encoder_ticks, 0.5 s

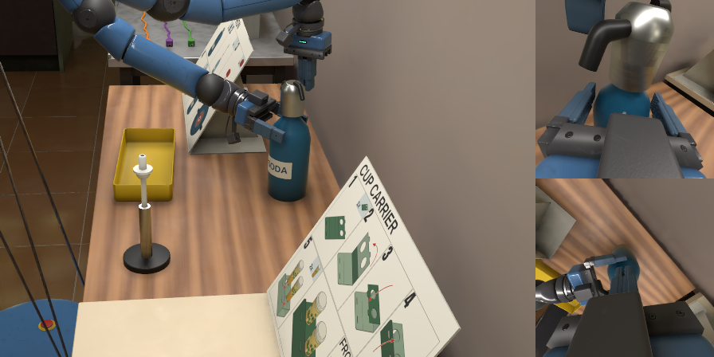R joints -11 54 42 0 -92 -35, 716 -95 262, 6 1 -100, 72 -69 3, 3. L joints -22 29 36 117 -29 -125, 672 -126 169, 66 -73 -17, -74 -67 0, 94. Torso joints 792. Base. Camera 154 -1592 894, 27 83 -48, 96 -28 4
1926,2660,2522,2050,1001,1645,3,1798,2375,2461,3378,1722,631,94,792,0,0,2048

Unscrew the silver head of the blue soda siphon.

1925,2661,2521,2050,1001,1646,6,1797,2372,2467,3373,1729,638,79,792,0,0,2048
